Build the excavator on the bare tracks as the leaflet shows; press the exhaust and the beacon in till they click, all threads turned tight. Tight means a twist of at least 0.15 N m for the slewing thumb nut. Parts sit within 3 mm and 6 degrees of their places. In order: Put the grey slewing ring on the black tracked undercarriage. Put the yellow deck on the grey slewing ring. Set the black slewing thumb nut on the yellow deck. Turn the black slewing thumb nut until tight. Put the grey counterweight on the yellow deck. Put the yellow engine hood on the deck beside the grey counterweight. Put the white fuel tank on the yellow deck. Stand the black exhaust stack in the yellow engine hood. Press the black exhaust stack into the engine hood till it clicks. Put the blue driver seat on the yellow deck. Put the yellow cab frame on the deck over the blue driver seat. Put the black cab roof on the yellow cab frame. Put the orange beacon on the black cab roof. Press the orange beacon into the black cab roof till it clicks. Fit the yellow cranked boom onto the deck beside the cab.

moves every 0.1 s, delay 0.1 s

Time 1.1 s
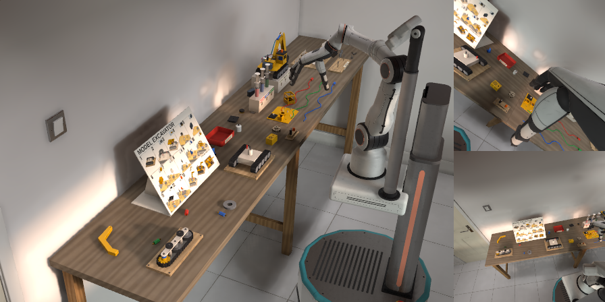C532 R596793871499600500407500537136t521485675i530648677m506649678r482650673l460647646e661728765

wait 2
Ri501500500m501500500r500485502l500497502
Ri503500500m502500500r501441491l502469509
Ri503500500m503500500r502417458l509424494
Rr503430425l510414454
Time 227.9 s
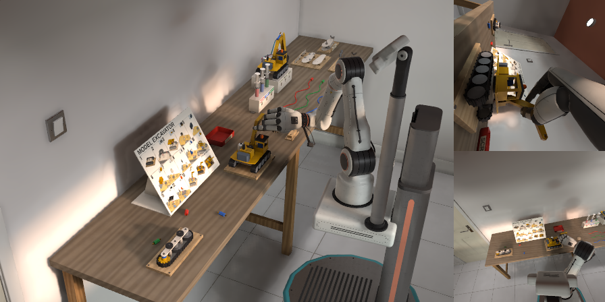C532 R535824823408525528462448423005t523548677i523584678m510564588r486561579l469559572e620734777

hold
R501501499
Rt501511497i501488496
Rt502514496i502486495m500500501
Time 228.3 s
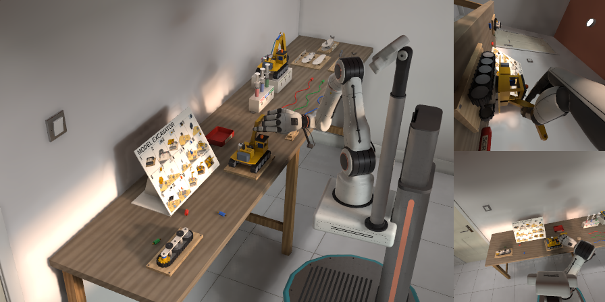C532 R535825823408525528462448423004t522548677i523584678m510564588r486561579l469559572e620735778

Rt501511497i501489497
Rt501504499i501496499m499500500
R500500499t500499500i500501500m500500499
Rt500498500i500501500
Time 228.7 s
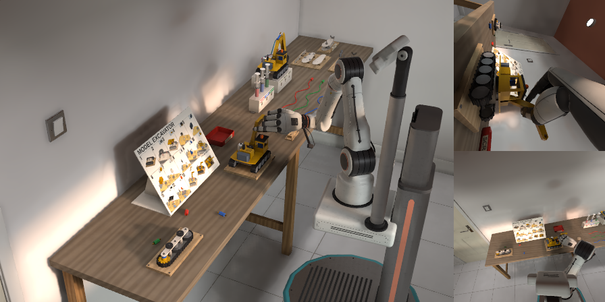C532 R535825823408525528462448423005t522548677i522585678m509564589r486561579l469559572e620735778

Rt500497500i500501500
Rt500497500i500502500
Rt501495500i500505500m500500503r500499502l500499502
Rt500497500i499504500m500499506
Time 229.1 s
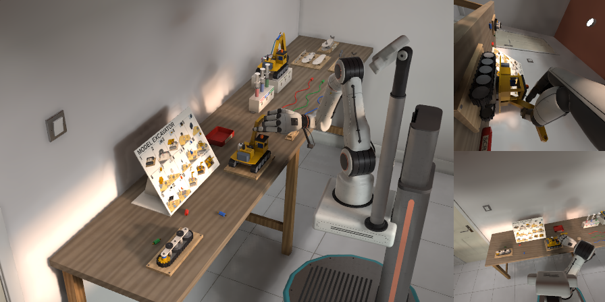C532 R535825823408525528462448423010t522544677i522587678m510564588r486561579l469559572e620735778

Ri499503500m499498511r500497508l501497507
R500499500m499499507r500498505l501499504
Rr500498509l501498508
Rm500500503r500499507
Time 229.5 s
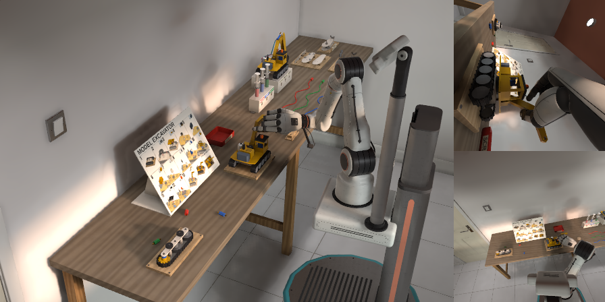C532 R535825823408525528462448423013t522542677i522591678m509562598r486558586l469557578e620735778

R501499499m500500503r500499506l501499505
R508497497m500500503
R517495494m500500503
R524493492m500500503r500500501l500500501
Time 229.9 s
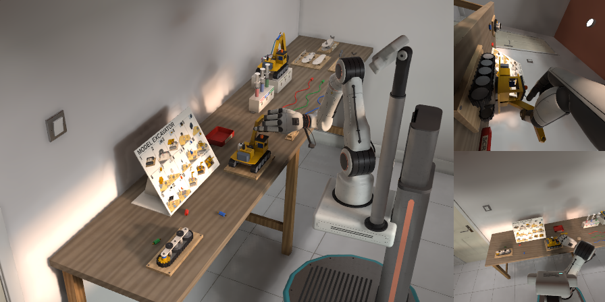C532 R537825823408525528462449423013t522542677i522591678m509562601r486557593l470555584e620735778

R526492492m500500503
R517495494m500500503
R506498498
hold
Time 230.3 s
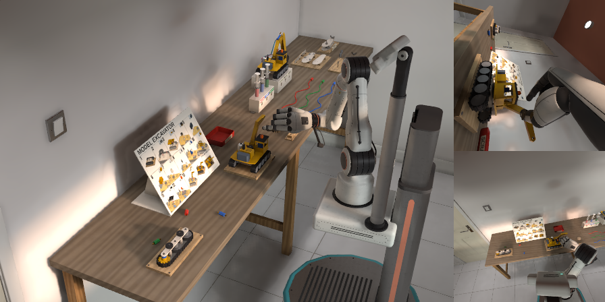C532 R546822820408525529462449423013t522542677i522591678m509561604r486557594l469555585e625732773

hold
R504492498t500498500i500502500
R508484497t500492500i500508500
R513477496t500487500i500513500
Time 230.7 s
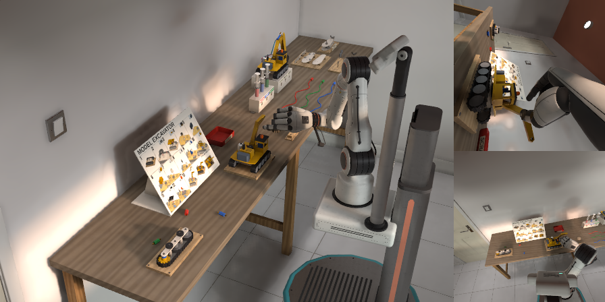C532 R546821820408525528462448423014t522541677i522592678m509561605r486557594l469555585e625732772

R516472495t500484500i500516500
R517470494t499486500i499513500
R516472494
R513481496i500503500
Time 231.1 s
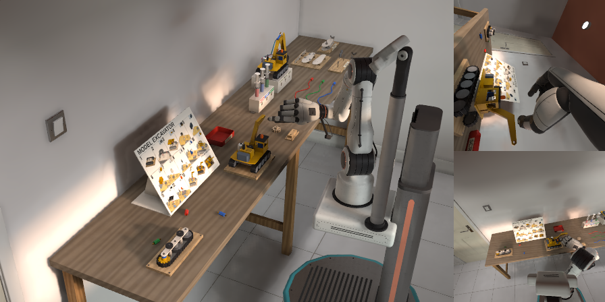C532 R554808817408526529462449423042t521523677i521610678m509561605r486557594l469555585e628728760

R509489497
R504495499
hold
R500500500
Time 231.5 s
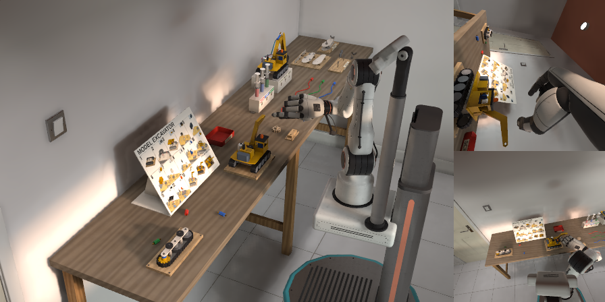C532 R557804817408526528462449423045t521521677i521612678m509561605r486557594l469555585e629726754

hold
hold
hold
hold
